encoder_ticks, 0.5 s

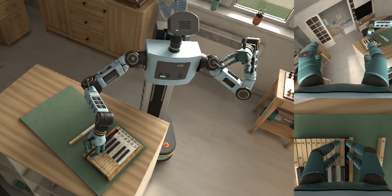R joints 47 58 -32 94 -133 100 -30, 543 -441 72, 27 -29 -92, -70 -72 2, 13, tips 18 -14 131, 19 14 131, -19 18 131, -19 -16 130. L joints 43 49 50 140 -69 97 -92, 279 257 440, 74 -67 -8, -63 -65 -42, 112, tips 19 66 131, 19 -66 131, -19 -66 131, -19 66 131. Torso joints 656. Base. Camera 1109 -341 1184, -63 14 -76, 8 99 12
2583,2704,1681,3117,535,3185,1703,13,18,-14,131,19,14,131,-19,18,131,-19,-16,130,2543,2605,2619,3643,1262,3156,1004,112,19,66,131,19,-66,131,-19,-66,131,-19,66,131,656,0,0,2048

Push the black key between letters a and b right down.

2575,2731,1704,3101,577,3175,1675,16,18,-15,131,19,15,131,-19,16,131,-19,-17,131,2543,2605,2619,3643,1262,3156,1004,112,19,66,131,19,-66,131,-19,-66,131,-19,66,131,656,0,0,2048
